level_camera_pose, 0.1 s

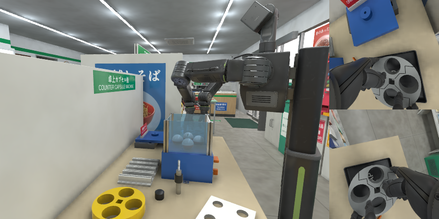R 223 281 1133, -60 76 -27, 74 65 19, 50, tips 17 56 93, 20 117 86, 3 121 94, -8 32 50, -18 32 45. L 195 283 1124, 64 76 14, 70 -65 29, 50, tips 17 -54 94, 20 -115 88, 4 -119 95, -8 -32 50, -18 -31 46. Base. Camera 1142, 0 14 99, 100 -1 0
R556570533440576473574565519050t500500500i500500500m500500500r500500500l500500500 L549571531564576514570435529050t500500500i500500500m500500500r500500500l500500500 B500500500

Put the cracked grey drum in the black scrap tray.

R556573533440575473573565519035i500497503m501494504 L550573531564575514570435529035i499502502m502507505r500501501
